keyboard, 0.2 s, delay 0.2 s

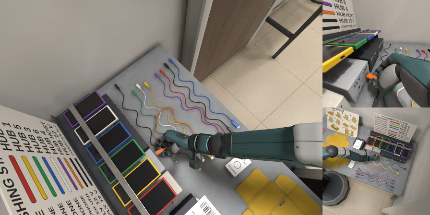R -33 683 46, -55 72 -42, -61 0 80, 2, tips 16 34 124, 16 59 125, 6 44 65. Base. Camera 719, -5 95 31, 100 5 0

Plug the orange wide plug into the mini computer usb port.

> a2 r1 x2
